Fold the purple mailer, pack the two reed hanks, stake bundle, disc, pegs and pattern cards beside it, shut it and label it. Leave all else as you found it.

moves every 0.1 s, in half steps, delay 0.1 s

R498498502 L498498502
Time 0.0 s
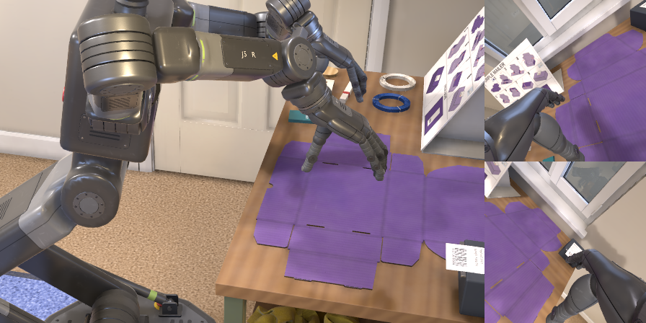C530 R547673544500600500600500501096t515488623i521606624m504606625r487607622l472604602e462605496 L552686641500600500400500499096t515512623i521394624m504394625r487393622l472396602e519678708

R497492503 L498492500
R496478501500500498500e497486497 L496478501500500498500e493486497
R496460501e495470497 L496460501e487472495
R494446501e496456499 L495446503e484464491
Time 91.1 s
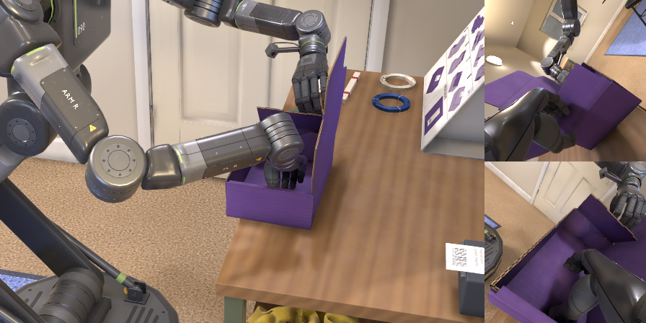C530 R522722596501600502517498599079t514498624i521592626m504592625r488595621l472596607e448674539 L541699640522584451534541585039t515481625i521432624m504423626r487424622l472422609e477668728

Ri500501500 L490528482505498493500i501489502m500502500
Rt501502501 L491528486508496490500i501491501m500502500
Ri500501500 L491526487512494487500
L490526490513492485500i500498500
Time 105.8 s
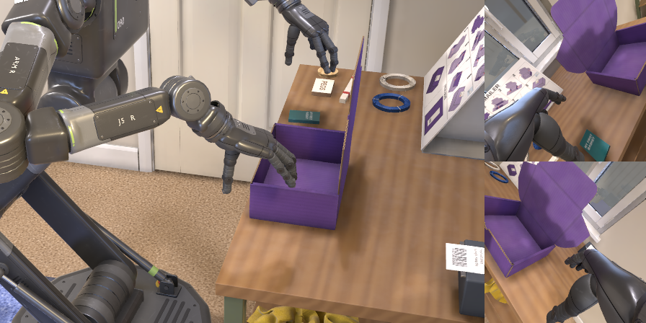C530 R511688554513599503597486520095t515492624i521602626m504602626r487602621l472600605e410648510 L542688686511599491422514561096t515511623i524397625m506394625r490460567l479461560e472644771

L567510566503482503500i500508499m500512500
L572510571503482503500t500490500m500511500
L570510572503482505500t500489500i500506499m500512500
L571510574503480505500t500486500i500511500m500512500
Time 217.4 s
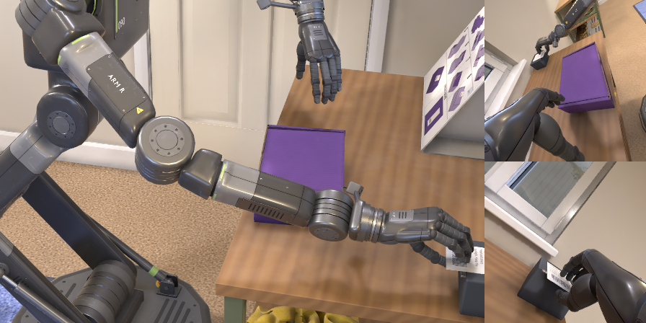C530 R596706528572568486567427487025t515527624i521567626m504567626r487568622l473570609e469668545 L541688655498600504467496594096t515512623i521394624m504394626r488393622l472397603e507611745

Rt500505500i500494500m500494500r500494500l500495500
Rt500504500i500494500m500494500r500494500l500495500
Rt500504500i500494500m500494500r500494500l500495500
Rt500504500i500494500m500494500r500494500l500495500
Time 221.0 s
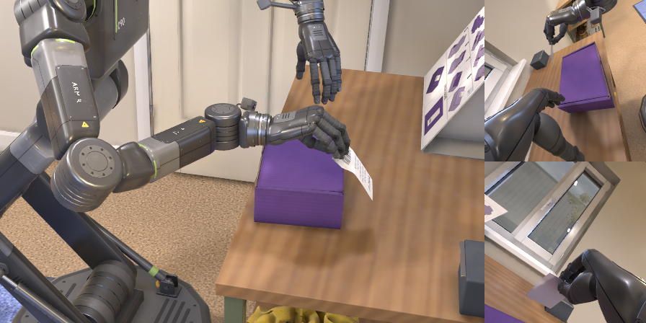C530 R548681577581558488557418492000t515540624i522550625m504551625r488546620l472549609e440669525 L541688655498600504467496594096t515512623i521394624m504394626r488393622l472397603e507611745

R435502589500496492500e507544539
R435500589500496492500e509546545 L495500497
R441502580498496492500e507544546 L498500490500500498500
R447508570498496492500e506540544 L499502478501504496500
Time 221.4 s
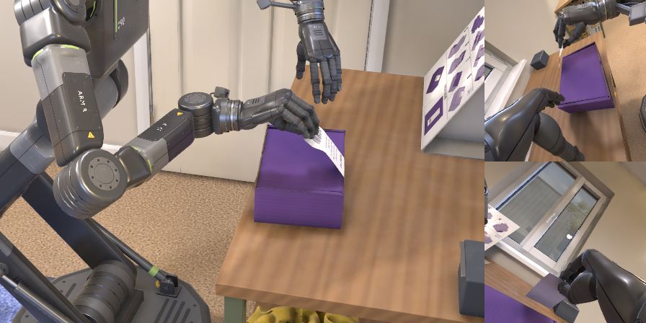C530 R536681595584553490553415493000t515540624i522550625m504551625r488546620l472549609e439678532 L541688655498600503467496594096t515512623i521394624m504394626r488393622l472397603e507611745

R462520548e504530534 L503504450506512490500
R481528523e501518522 L506506421510520483500
R493534504e499510513 L509508399511526479500
R494536499500500498500e498508509 L510510395511526477500
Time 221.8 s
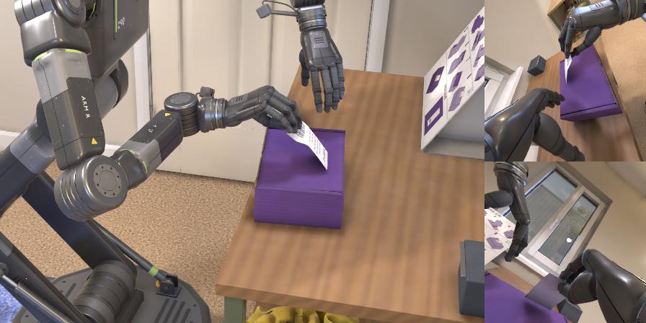C530 R530685604586551491550414495000t515540624i522550625m504551625r488546620l472549609e438684538 L543689644507599508476494597096t515512623i521394624m504394626r488393622l472397603e512609736

R488534501501500494500e496508509 L509510399509526479500
R484532502499500488500 L506512406509524479500
R482530500499500486500 L500520424
R480532501499500486500 L494528442
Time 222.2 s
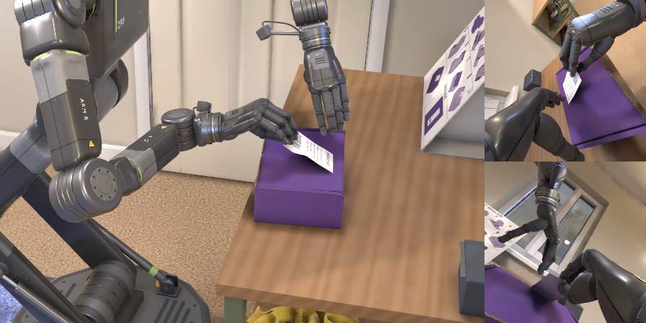C530 R528692604588546490546411495000t515540624i522550625m504551625r488546620l472549609e436686539 L546691625522597512492489599096t515512623i521394624m504394626r488393622l472397603e520608715

R484526500499500488500 L493530461500500498500
R488522501500500490500 L491530471
R494512499 L492528483
L492528494
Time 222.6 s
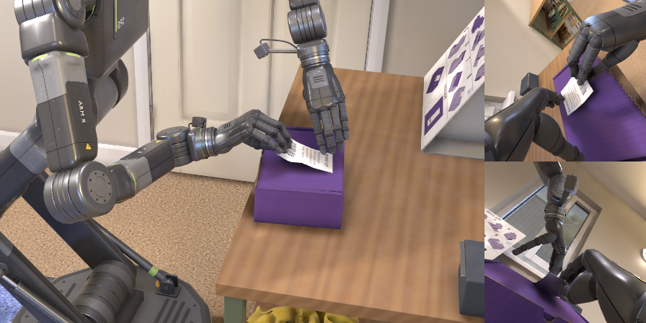C530 R525696604592539490538408496000t515540624i522550625m504551625r488546620l472549609e433688541 L545697617523597512493489599096t515512623i521394624m504394626r488393622l472397603e522612705

L496528499
L496528501
L496526499
R498500499500500498500 L494528501
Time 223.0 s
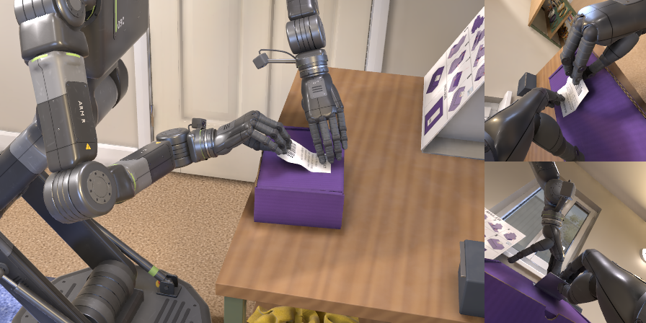C530 R525696604592539490538408495000t515540624i522550625m504551625r488546620l472549609e433688541 L545701616524597511493490599096t515512623i521394624m504395625r488393622l472397603e523616704

L495528503m500497500
R498500499
Rt502514494r500501500 Lm501496500
Li501499500m501495500
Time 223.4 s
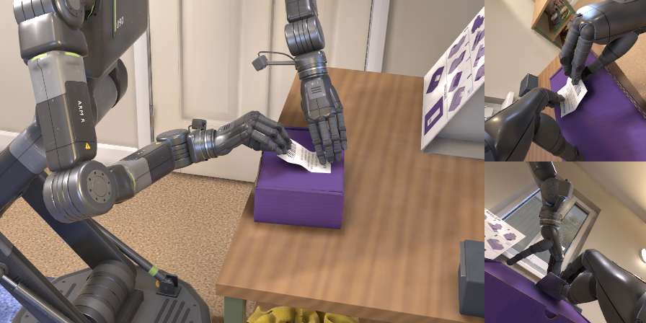C530 R526697604592538490538407496000t515540624i522550625m504551625r488546620l472549609e433688541 L545702616524597508493494600096t515512623i520395624m503396625r488393622l472397603e523618705

hold
Lm501494501
Li502499500
Lm502493501
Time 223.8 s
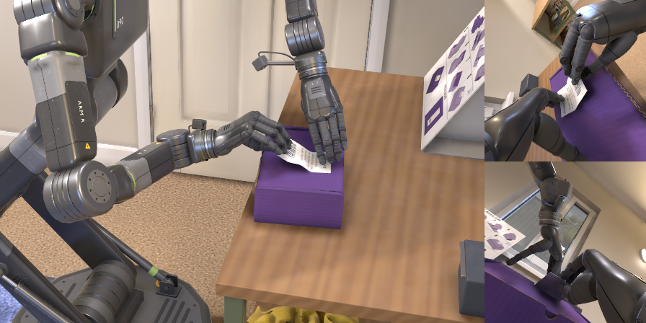C530 R526697604592538490538407496000t515540623i522550625m504551625r488547620l472549609e433688541 L545702616524597507493494600096t515512623i520395624m503396625r488393622l472397603e523618705

hold
Lm501492500
hold
Lm501491500
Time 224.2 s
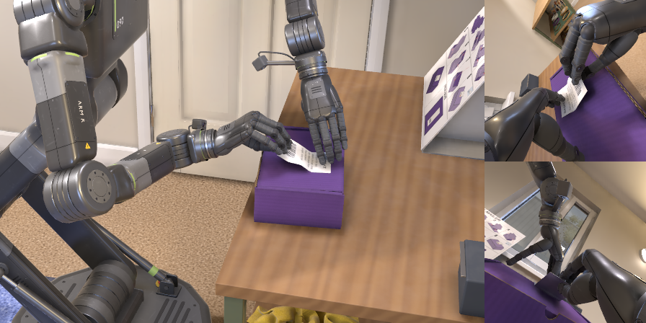C530 R526697604592538490538407496000t515540623i522550625m504551625r488547620l472549609e433688541 L545702616524597507493494600096t515512623i521394624m504396625r488393622l472397603e523618705

Li501499500m501491500
hold
Lm501491500
Lm501490500
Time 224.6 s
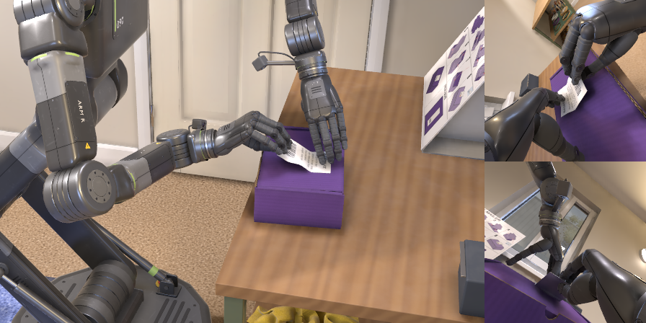C530 R526697604592538490538407496000t515540623i522550625m504551625r488547620l472549609e433688541 L545702616524597507493494600096t515512623i521394624m504395625r488393622l472397603e523618705

hold
hold
Lm501489499
hold
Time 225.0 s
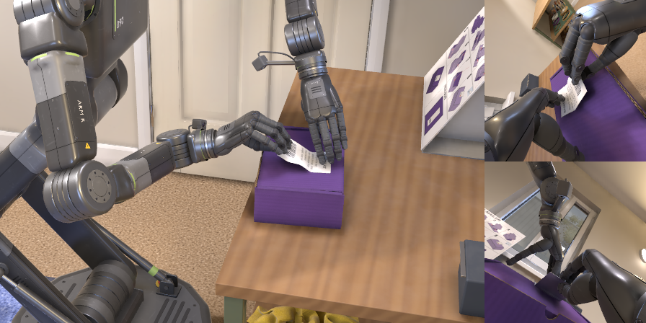C530 R526697604592538490538407496000t515540623i522550625m504551625r488547620l472549609e433688541 L545702616525597507493494600096t515512623i521394624m504395625r488393622l472397603e523618705

hold
Li500499499m501488499
hold
hold
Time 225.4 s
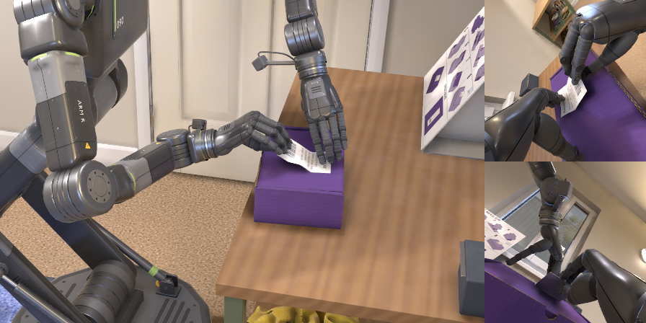C530 R526697604592538490538407496000t515540623i522550625m504551625r488547620l472549609e433688541 L545702616525597507493494600096t515512623i521395624m504395625r488393622l472397603e523618705

hold
Li500497499m501488499
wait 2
Rt502512496i498491497m500495498r500501500 Lm502495499
Rt501506498i499496498m500498499 Lm503498500
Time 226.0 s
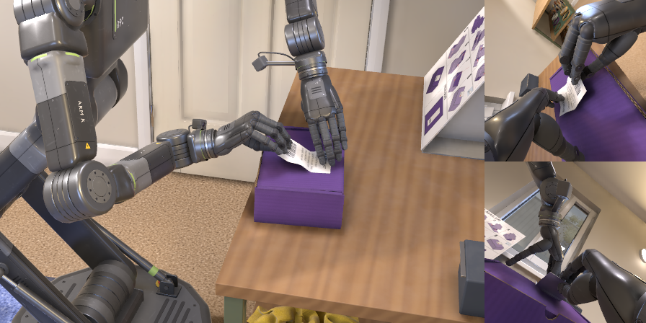C530 R526696604592538490538407496000t515540623i522550625m504551625r488547620l472549609e433688541 L545702616524597507493494600096t515512623i521393624m503386625r488393622l472397603e523618705

Rt500499500i501500500m500501500r500501500 Li501500500m503500500
Ri501502500l500501500 Lm503502500
Rt500499499i501503500m500503500r500502500l500502500 Lm503503500
Rt500499499i500505501m500503500r500503500l500503500 Li501500500m503505500
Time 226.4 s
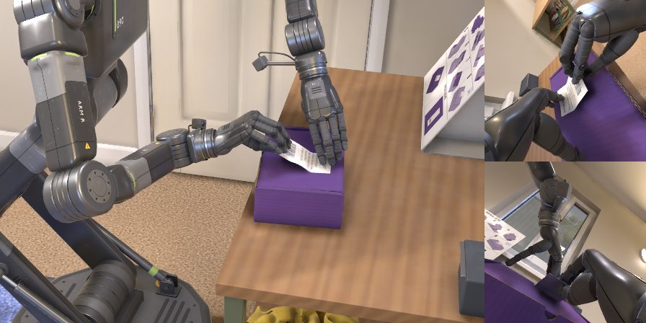C530 R525696604592538490537407496000t515537624i522549625m504552625r488548620l472549609e433688541 L545702616524597507493494600096t515512623i521393624m503386624r488393622l472397603e523618705

Rt500498499i500507500m500505500r500504500l500505500 Li501500500m503506501
Rt500491500i501517500m500510500r500510500l500513500 Li501501500m503508501
Rt500490501i500514500m500509501l500512500 Lm503508501
Rt500489501i500509500m500507501r499510501l500508500 Lm503509502
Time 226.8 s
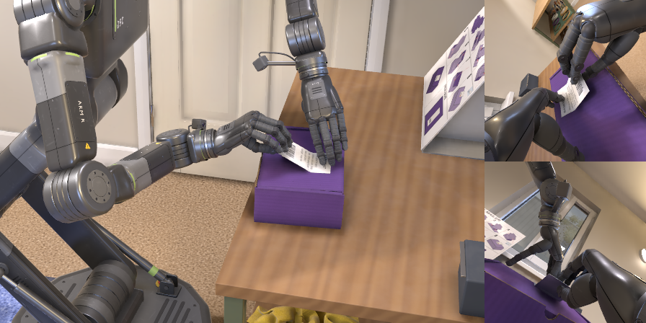C530 R525696604592538490538407496008t515534623i522555626m504557624r488553620l472556609e433688541 L545702616524597507493494600096t515512623i521394624m503387624r488393622l472397603e523618705

Rt499493501i499502500r499507501l500506500 Lm503509502
R498502499 Lm503509502
R496502499r500502501 Lm503509502
R491502498t499500500 Lm503510501
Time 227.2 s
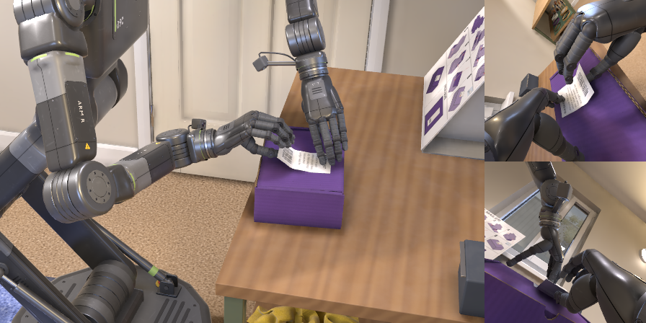C530 R525696604592538490538407496026t515523625i521564625m504564625r487564621l472566609e433688541 L545702616524597507493494600096t515512623i521395624m503390625r488393622l472397603e523618705

R491500498t499501500 Li501498499
R491500498t499502500 Lm503511501
R492500500t499503500 Li501498499m504510502
R490502500t499504499 Li501498499
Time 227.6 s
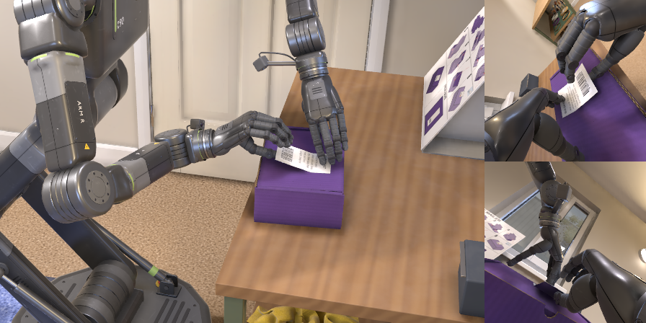C530 R525697604592538490537407496027t515523625i521564625m504564625r488565622l472567609e433688541 L545702616524597507493494600096t515512623i521395624m503393625r488393622l472397603e523618705

R488500501t499504499
R487500499t499504499
R487500499t499504499 Li500496498
R488500501
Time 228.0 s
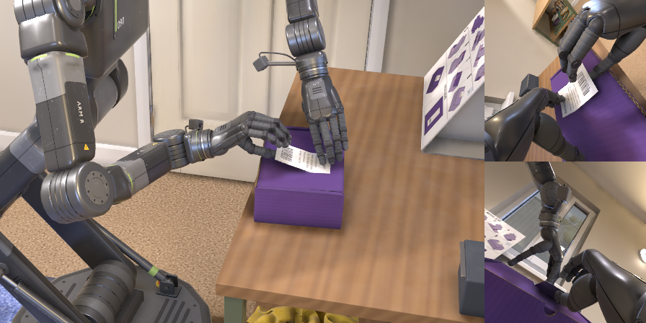C530 R524697604592538490537407496025t514525625i521564625m504564625r488565622l472567609e432688541 L545702615524597507493494600096t515512623i522396625m504394625r488393622l472397603e523618705

R488500501t500504499 Li500495497
R488500501 Li500494497
R488500501
R488500501 Li499495497m504507502
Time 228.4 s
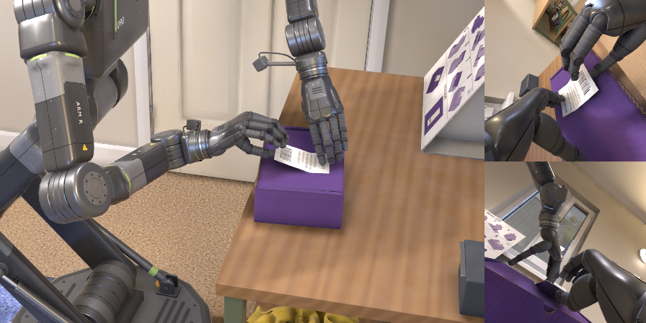C530 R522697604592538490537407496022t514527624i521564625m504564625r488565622l472567609e431688541 L545702615524597507493494600096t515512623i522394624m504394625r488393622l472397603e523618705

R490500500 Li499495497
R492500500t501501500
R490500500
R490502500t501500500
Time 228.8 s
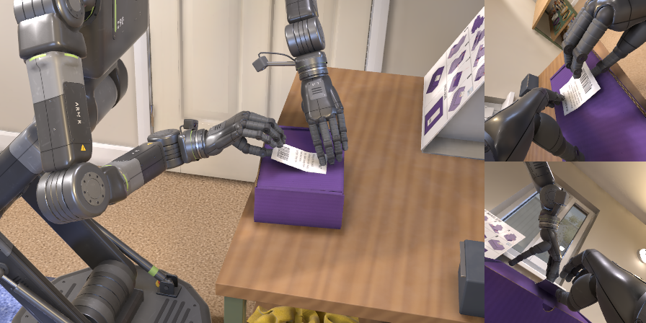C530 R521697605592538490537407496021t515528624i521564625m504564625r488565622l472567609e430688540 L545702615524597507493494600096t515512623i521392623m504394625r488393622l472397603e523618705

R492502500
R494502499t500501500 Lm503506502
R494502499
Rt500501500
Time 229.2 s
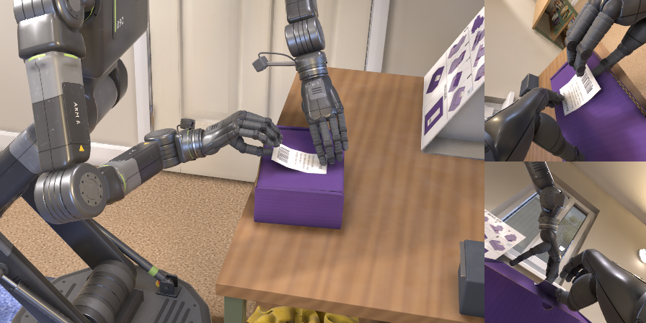C530 R519697605592538490538407496021t515529624i521564625m504564625r488565622l472567609e429688540 L545702615525597508493494600096t515512623i521392623m504394625r488393622l472397603e523618705

hold
R498500499
Li500497498
hold
Lm503506503
hold
R500504498 Lm503505503
Lm503505502
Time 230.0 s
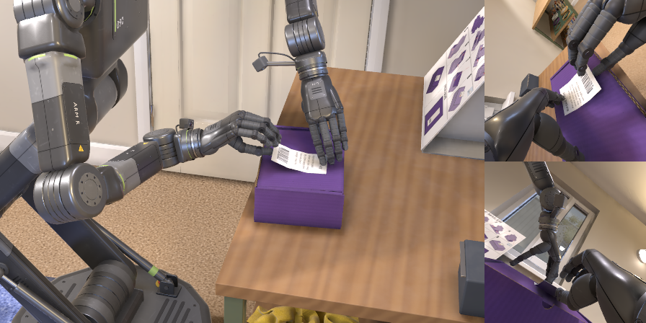C530 R519697605592538490538407496020t515530624i521564625m504564625r488565622l472567609e429688540 L545702615525597507493494600096t515512623i521392623m504394625r488393622l472397603e523618705

hold
hold
L494498508e500484484
L490478509511500504500
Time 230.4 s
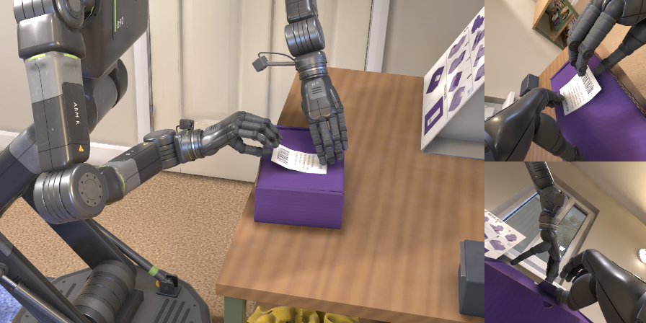C530 R519697605592538490538407496020t515530624i521564625m504564625r488565622l472567609e429689540 L545702615525597507493494600096t515512623i521392623m504394626r488393622l472397603e523618705

L472474505510500506500i500499499
L457484502504500509500i500501500m499498499
L461510501m497496498
L480530501i500499500m497495498
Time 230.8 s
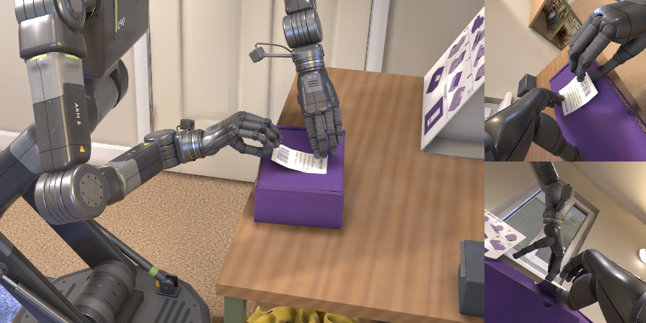C530 R519697605592538490538407496020t515530624i521564625m504564625r488565622l472567609e429689540 L541699617521597511493490599096t515512623i521395624m507398627r488393622l472397603e522614705

L489534498
L494524499
L495522503
R495502497
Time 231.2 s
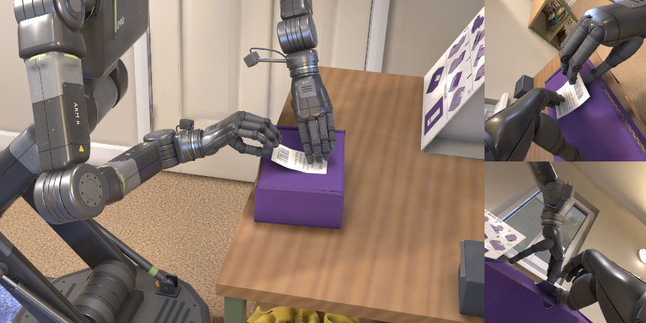C530 R519697605592538490537407496020t515530624i521564625m504564625r488565622l472567609e429689540 L539702617520597510493491599096t515512623i520395624m503396625r488393622l472397603e523616705

R493502497 Lm501497501
R491502498 Li501498499
R491502498 Lm501496501
R491502498 Li502498499
